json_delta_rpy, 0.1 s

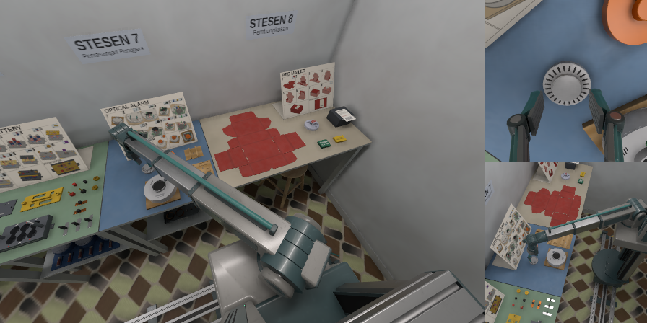R 729 451 57, 0 0 -100, -50 -86 0, 54. Base. Camera 23 144 830, 55 -21 -81, -35 -94 0

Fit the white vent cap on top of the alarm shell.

{"arm": {"position": {"x": -0.1, "y": -0.1, "z": -4.4}}}
